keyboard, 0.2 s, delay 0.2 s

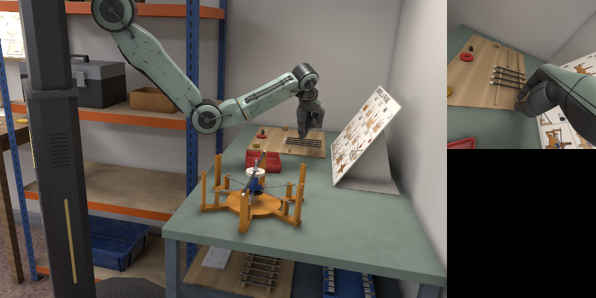R 310 379 1324, -7 100 7, 61 -1 80, 0, tips 20 43 149, 22 69 150, 8 52 90, -13 48 80. Base. Camera 470, 1 32 95, 100 -3 0

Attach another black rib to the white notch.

> d2 f10 w24 i2 q5 j1
